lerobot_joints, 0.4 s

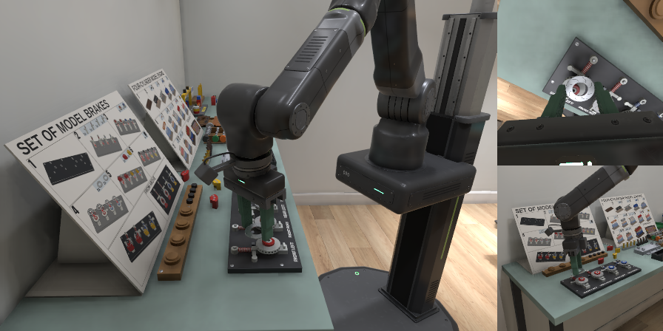R joints -23 51 74 1 61 7, 589 155 70, -10 -3 -99, 27 -96 0, 45. Torso joints 472. Base. Camera 825 612 405, -40 -83 -38, -90 43 0
{"j1.pos": -22.9, "j2.pos": 51.1, "j3.pos": 73.9, "j4.pos": 0.7, "j5.pos": 60.9, "j6.pos": 7.0, "grip.pos": 41, "t1.pos": 471.7, "forward.pos": 0.0, "left.pos": 0.0, "turn_left.pos": 0.0}

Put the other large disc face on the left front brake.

{"j1.pos": -24.3, "j2.pos": 51.9, "j3.pos": 75.8, "j4.pos": 1.3, "j5.pos": 59.2, "j6.pos": 8.1, "grip.pos": 32, "t1.pos": 471.7, "forward.pos": 0.1, "left.pos": 0.0, "turn_left.pos": 0.0}
